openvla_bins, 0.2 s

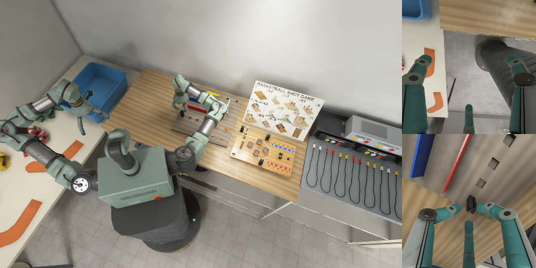R -128 -177 1439, 0 49 87, -35 82 -46, 35, tips 0 -25 146, 22 12 146, -22 12 146. L -574 -73 1127, 0 49 87, 97 -21 11, 142, tips 0 82 147, 71 -41 147, -71 -41 147. Base. Camera 1277, 0 -49 -87

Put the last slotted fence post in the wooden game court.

128 128 128 128 128 128 63 128 128 128 128 128 128 128 128 128 129 128 128 128 128 128 255 128 128 128 128 128 128 128 128 128 128 128 128
